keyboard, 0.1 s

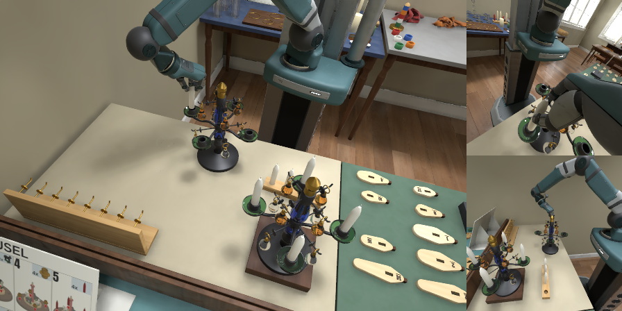R -87 531 763, -5 93 36, 99 0 16, 5, tips 15 33 124, 15 61 125, 7 45 63. Base. Camera 785, 6 73 68, 100 -8 0

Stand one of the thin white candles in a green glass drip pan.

> f2 x5
